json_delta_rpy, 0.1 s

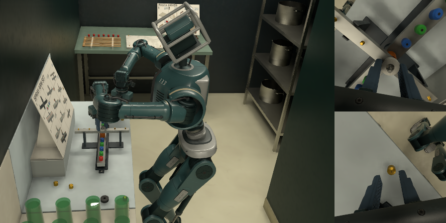R 296 -237 55, 0 0 -100, -87 49 0, 31. L 393 9 111, -1 0 -100, 86 51 -1, 30. Base. Camera 311 1460 1043, -13 -86 -50, -99 12 6

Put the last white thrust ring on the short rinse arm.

{"left": {"position": {"x": 0.4, "y": 0.1, "z": -0.3}, "grip": 0.43}}
